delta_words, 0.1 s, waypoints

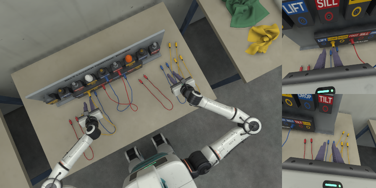R 188 1130 254, -32 71 63, 89 0 46, 25. L -327 1169 82, -32 71 63, 89 0 45, 26. Base. Camera 1284, 0 99 12, 100 0 0

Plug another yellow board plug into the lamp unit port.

R up 1 tipaway 0 L left 19 down 10 near 93 tipaway 0 B500500500
